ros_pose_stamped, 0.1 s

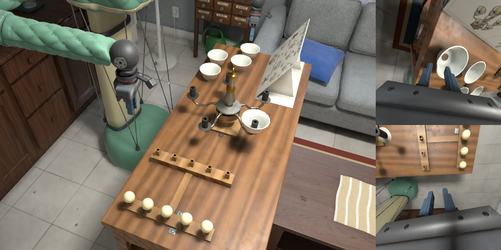R 557 -631 349, 0 -1 -100, 34 -94 1, 22. L 569 412 88, 13 -36 -92, 31 -87 38, 30. Camera 1130 -1229 1101, -36 60 -72, 85 52 1
right_pose: {position: {x: 0.5571, y: -0.6314, z: 0.3492}, orientation: {x: 0.985, y: 0.172, z: 0.001, w: 0.005}}
right_gripper: {position: 0.0223}
left_pose: {position: {x: 0.5690, y: 0.4122, z: 0.0878}, orientation: {x: 0.966, y: 0.169, z: 0.032, w: 0.193}}
left_gripper: {position: 0.0302}

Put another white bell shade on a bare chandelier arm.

right_pose: {position: {x: 0.5500, y: -0.6424, z: 0.3517}, orientation: {x: 0.985, y: 0.175, z: 0.000, w: 0.000}}
left_pose: {position: {x: 0.5691, y: 0.4125, z: 0.0877}, orientation: {x: 0.966, y: 0.169, z: 0.032, w: 0.193}}
